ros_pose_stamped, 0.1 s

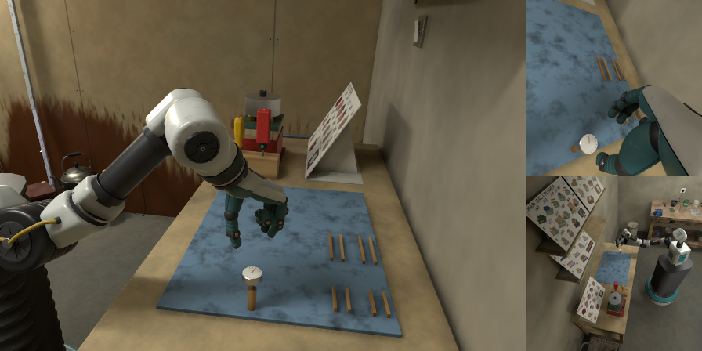R 619 -441 168, 0 0 -100, 95 30 0, 50, tips 15 14 124, 24 79 125, 6 79 125, -10 40 66, -22 40 59. Base. Camera 443 -940 505, 33 86 -40, 94 -35 3
pose: {position: {x: 0.6195, y: -0.4409, z: 0.1681}, orientation: {x: 0.591, y: 0.806, z: 0.000, w: 0.001}}
gripper: {position: 0.0498}
thumb: {thumb_x: 0.0149, thumb_y: 0.0143, thumb_z: 0.1243}
index: {index_x: 0.0240, index_y: 0.0792, index_z: 0.1252}
middle: {middle_x: 0.0059, middle_y: 0.0790, middle_z: 0.1250}
ring: {ring_x: -0.0101, ring_y: 0.0403, ring_z: 0.0660}
little: {little_x: -0.0217, little_y: 0.0395, little_z: 0.0591}
base: {forward: 0.0000, left: 0.0000, turn_left: 0.000}

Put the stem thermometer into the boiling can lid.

pose: {position: {x: 0.6189, y: -0.4429, z: 0.1335}, orientation: {x: 0.592, y: 0.806, z: 0.000, w: 0.001}}
gripper: {position: 0.0502}
thumb: {thumb_x: 0.0150, thumb_y: 0.0138, thumb_z: 0.1242}
index: {index_x: 0.0240, index_y: 0.0793, index_z: 0.1252}
middle: {middle_x: 0.0058, middle_y: 0.0791, middle_z: 0.1249}
ring: {ring_x: -0.0101, ring_y: 0.0403, ring_z: 0.0661}
little: {little_x: -0.0215, little_y: 0.0395, little_z: 0.0588}
base: {forward: -0.0001, left: 0.0000, turn_left: 0.000}
